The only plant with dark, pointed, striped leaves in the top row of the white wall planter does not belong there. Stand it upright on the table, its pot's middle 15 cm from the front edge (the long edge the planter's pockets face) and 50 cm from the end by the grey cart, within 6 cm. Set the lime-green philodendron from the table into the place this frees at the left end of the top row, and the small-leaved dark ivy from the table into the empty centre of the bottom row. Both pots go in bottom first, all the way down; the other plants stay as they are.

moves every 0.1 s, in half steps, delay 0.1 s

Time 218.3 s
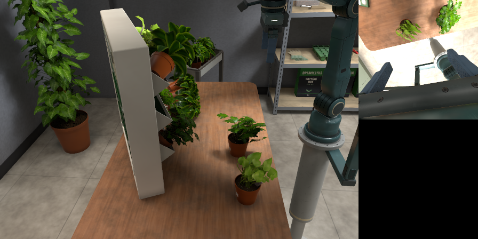C532 R563582469500600500512500599110

hold
R496500502499504502500
R491500505500508503500
R483502511498516506500
R472502518498526509500
R461502528494538513500
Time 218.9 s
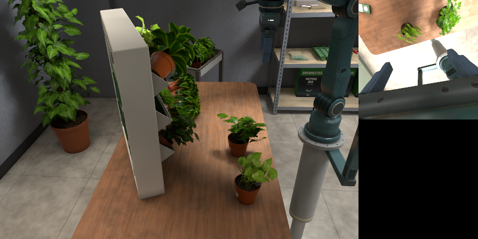C532 R560583471497600499520501598110

R449502536493548515500
R441502542490556518500
R436502545489560519500
R438502550489560519500
R436502551488560521500
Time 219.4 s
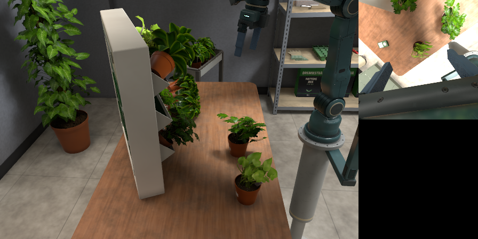C532 R545583482480598496564516575110

R438502552486558520500
R444500552485554518500
R444500555483554517500
R441500555482554519500
R435500553479552519500
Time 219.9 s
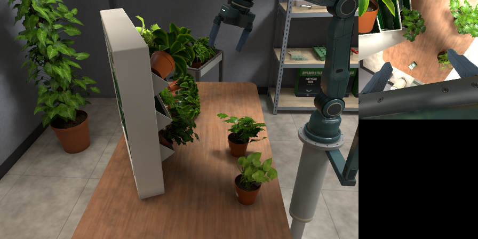C532 R531583494464593497586534537110

R434500541480546517500
R429502529480540517500
R423502511482532516500
R419504497483524514500
R415506481484518513500
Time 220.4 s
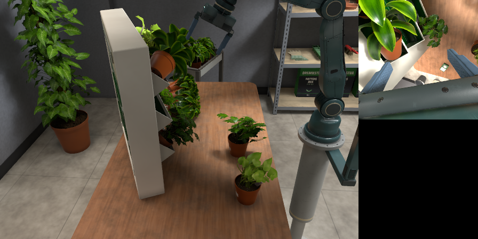C532 R513584501450587497587550498110

R412506471484514513500
R415506468484512513500
R424506470485510511500
R438506474487508510500
R450506479488506508500
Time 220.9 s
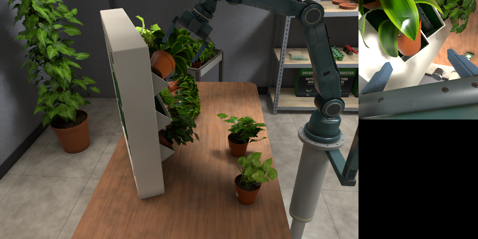C532 R492585494441580492580557480110

R468504486492504506500
R481502492
R491500495499502502500
hold
hold
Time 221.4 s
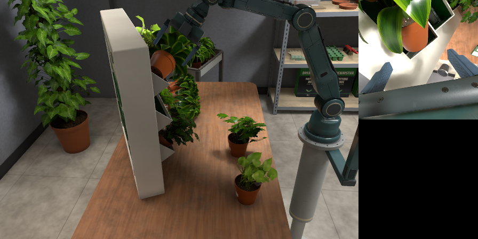C532 R485586491438578490577558475110

hold
R496506505504500501500
R489514509507502501500
R480526515514504502500
R476534522520506501500
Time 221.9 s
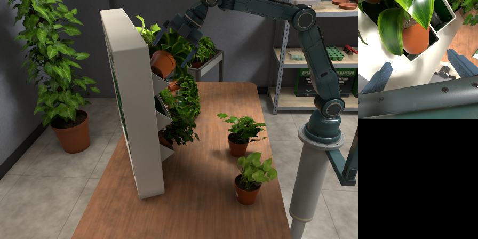C532 R484588493438578493577560476110

R477538528520506501500
R480538533516504500500
R483532533510502501500
R486526532506502500500
R489522532
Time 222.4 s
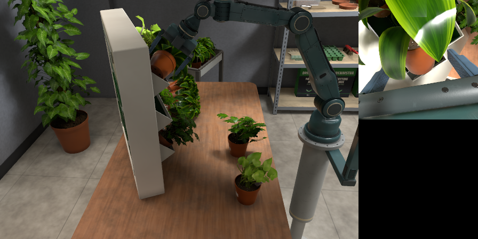C532 R479597500437578506576563482110

R490520531
R491518529
R492518525500500500493
R495512519
R497508513
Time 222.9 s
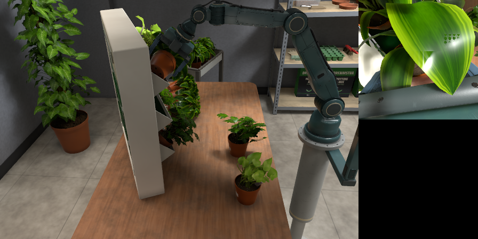C532 R476601507437578507576563482110

R496510507500500500493
R497510503500500500493
R497508500500500500493
R497508500500500500493
hold
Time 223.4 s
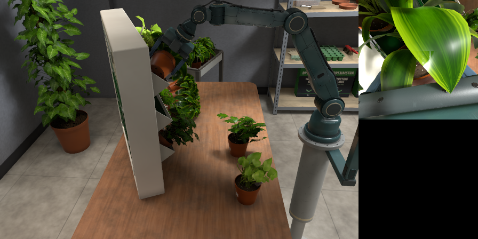C532 R476602508437577507575563482095

R497508500498500499493
R497508500498500499504
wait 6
R500504500
R504500501497500500500
R510494503493502502500
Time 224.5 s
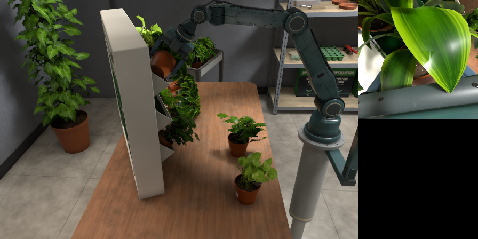C532 R476602508437577506575563482095

R517486504489502504500
R523476501488504505500
R524472496488504505500
R525476489491502505500
R521480481493502505500
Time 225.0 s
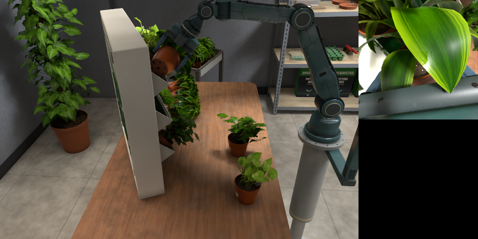C532 R481598509435576501573563474095

R519486469
R515490460499500502500
R515494458
R513494456
R513494456
